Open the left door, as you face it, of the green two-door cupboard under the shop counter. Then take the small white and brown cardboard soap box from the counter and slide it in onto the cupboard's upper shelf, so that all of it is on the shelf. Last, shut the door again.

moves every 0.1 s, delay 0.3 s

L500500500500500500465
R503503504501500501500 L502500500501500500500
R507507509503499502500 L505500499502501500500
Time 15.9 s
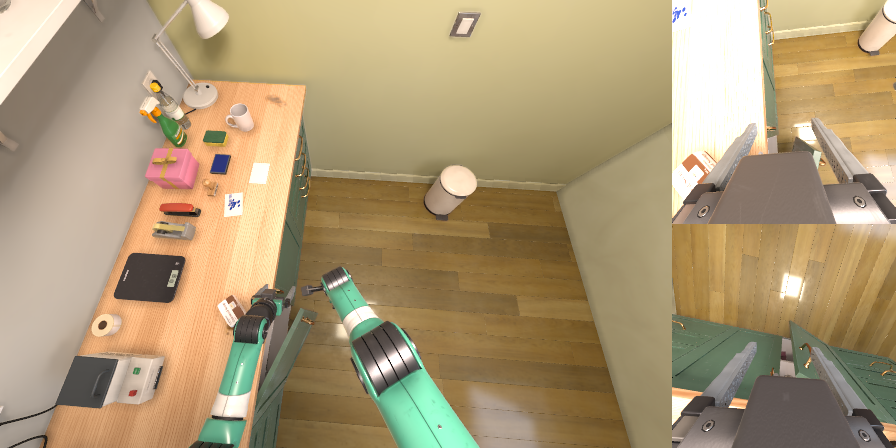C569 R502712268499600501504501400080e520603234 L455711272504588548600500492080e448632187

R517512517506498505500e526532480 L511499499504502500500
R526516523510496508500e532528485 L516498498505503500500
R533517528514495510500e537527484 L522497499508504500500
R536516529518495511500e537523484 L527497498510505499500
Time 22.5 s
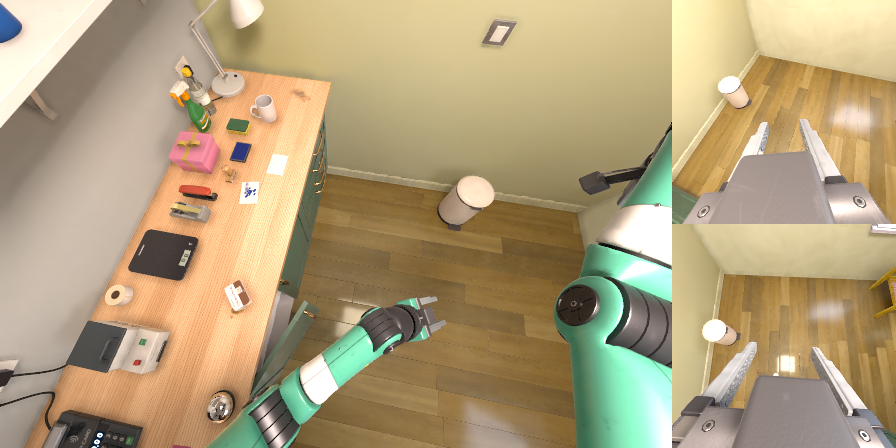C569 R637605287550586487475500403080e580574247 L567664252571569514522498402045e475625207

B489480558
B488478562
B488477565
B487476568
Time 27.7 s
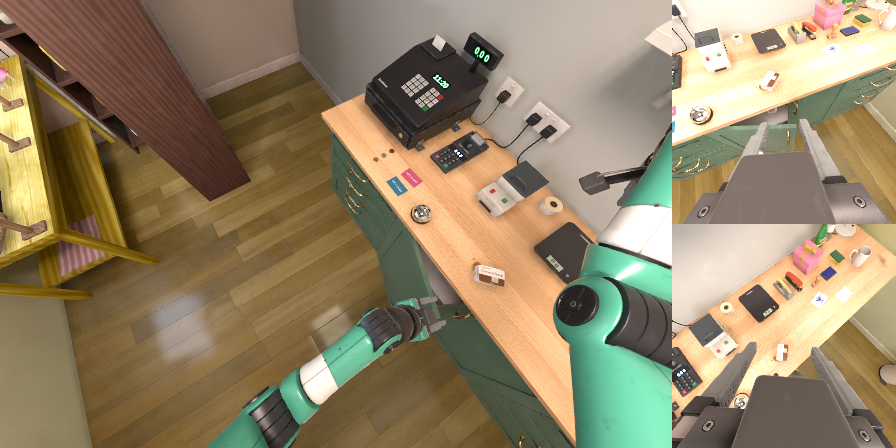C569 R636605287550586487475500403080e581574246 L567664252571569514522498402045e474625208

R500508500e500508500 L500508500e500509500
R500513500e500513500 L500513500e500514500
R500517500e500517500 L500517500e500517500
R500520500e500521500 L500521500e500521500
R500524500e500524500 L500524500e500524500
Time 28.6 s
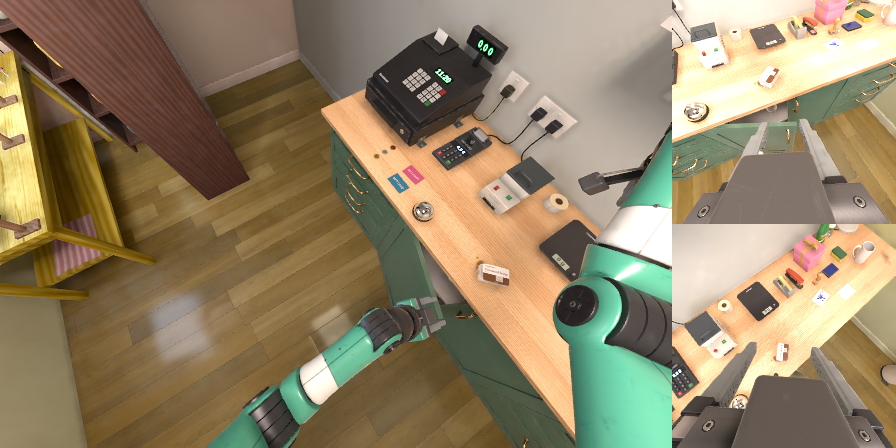C569 R636606287550586487475500403080e581576246 L567664252571569514522498402045e474626208

R500528500e500528500 L500528500e500527500
R500526500e500527500 L500527500e500527500
R500527500e500527500 L500527500e500527500
R500527500e500527500 L500527500e500527500
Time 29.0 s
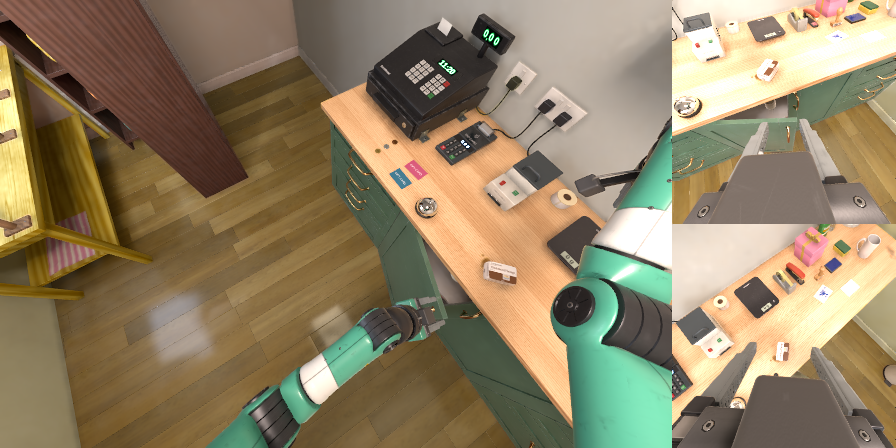C569 R636607287550586487475500403080e580577246 L567666252571569514522498402045e474626208

R500526500e500526500 L500526500e500527500
R500526500e500526500 L500526500e500527500
R500527500e500527500 L500527500e500527500
R500527500e500527500 L500527500e500527500
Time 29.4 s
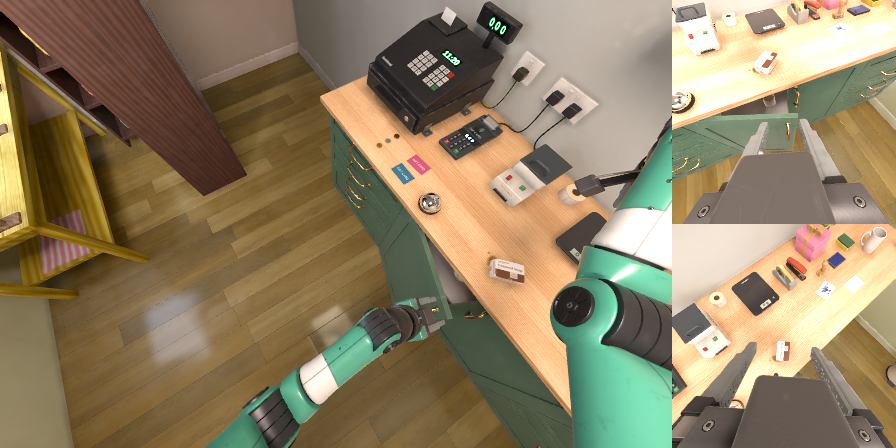C569 R636607287550586487475500403080e580577246 L567666252571569514522498402045e474626207

R500526500e500527500 L500526500e500527500
R500527500e500527500 L500527500e500527500
R500526500e500527500 L500527500e500527500
R500526500e500527500 L500527500e500527500
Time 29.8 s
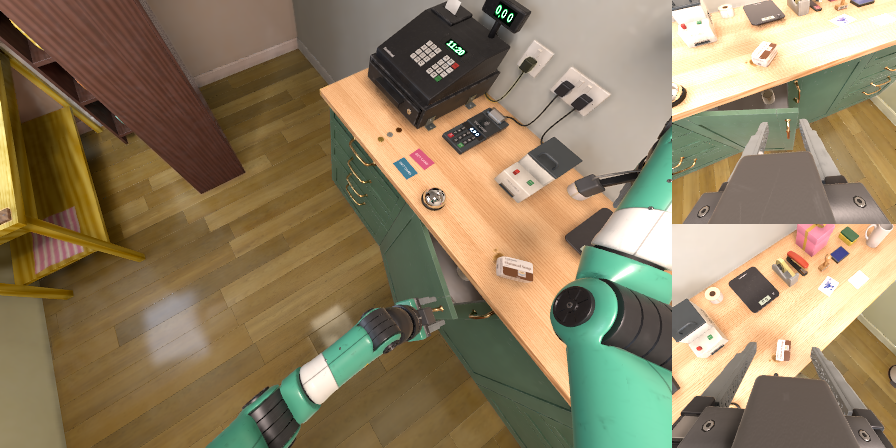C569 R636607287550586487475500403080e580577246 L567666252571569514522498402045e474626208

R500527500e500527500 L500527500e500527500
R500527500e500527500 L500527500e500527500
R500527500e500527500 L500527500e500527500
R500528500e500527500 L500528500e500527500
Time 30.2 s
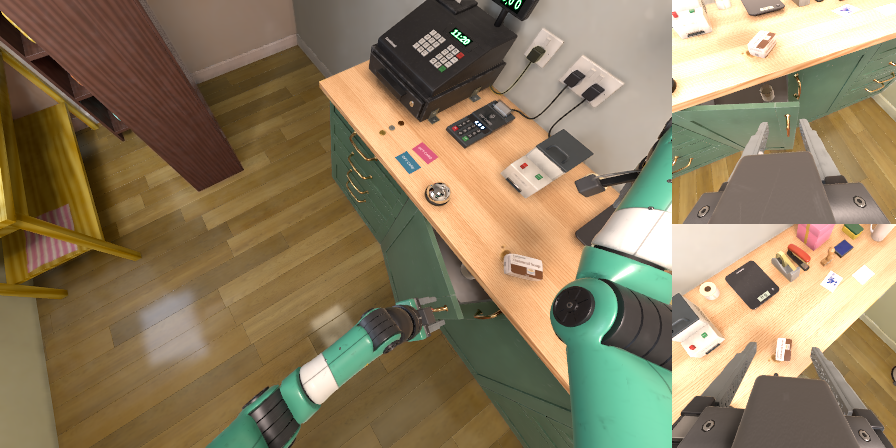C569 R636607287550586487475500403080e580577246 L567666252571569514522498402045e474626208

R500527500e500527500 L500527500e500527500
R500527500e500527500 L500526500e500527500
R500527500e500527500 L500527500e500527500
R500526500e500526500 L500526500e500527500
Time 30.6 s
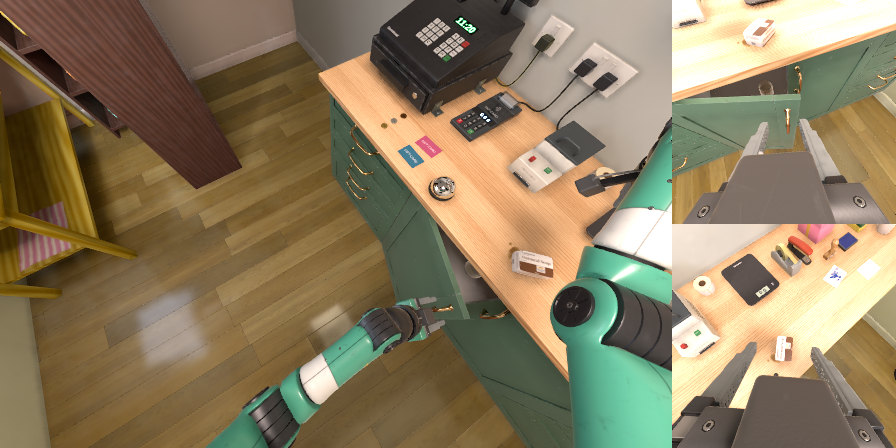C569 R636607287550586487475500403080e580577246 L567666252571569514522498402045e474626207

R500527500e500527500 L500527500e500527500
R500526500e500526500 L500526500e500527500
R500526500e500527500 L500526500e500527500
R500526500e500526500 L500526500e500527500
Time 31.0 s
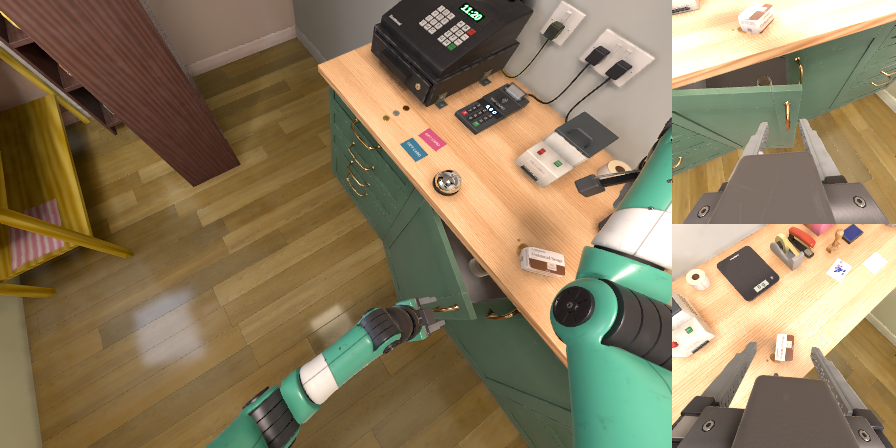C569 R636607287550586487475500403080e580577246 L567666252571569514522498402045e474626208

R500526500e500527500 L500526500e500527500
R500528500e500527500 L500528500e500527500
R500527500e500527500 L500527500e500527500
R500527500e500527500 L500527500e500527500
